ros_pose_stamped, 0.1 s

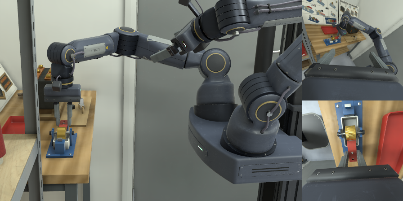R 599 -89 63, 0 0 -100, 100 -8 0, 25. L 318 144 354, 47 -76 -45, -66 -64 40, 110. Base. Camera 569 1213 551, -18 -93 -30, -98 18 3
right_pose: {position: {x: 0.5990, y: -0.0891, z: 0.0626}, orientation: {x: 0.735, y: 0.678, z: 0.001, w: 0.000}}
right_gripper: {position: 0.0255}
left_pose: {position: {x: 0.3180, y: 0.1435, z: 0.3538}, orientation: {x: 0.820, y: -0.234, z: 0.385, w: 0.353}}
left_gripper: {position: 0.1100}
base: {forward: 0.0000, left: 0.0000, turn_left: 0.000}

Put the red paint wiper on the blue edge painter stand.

right_pose: {position: {x: 0.5989, y: -0.0892, z: 0.0562}, orientation: {x: 0.735, y: 0.678, z: 0.001, w: 0.000}}
right_gripper: {position: 0.0000}
left_pose: {position: {x: 0.3180, y: 0.1434, z: 0.3538}, orientation: {x: 0.820, y: -0.234, z: 0.386, w: 0.353}}
base: {forward: 0.0001, left: 0.0000, turn_left: 0.000}
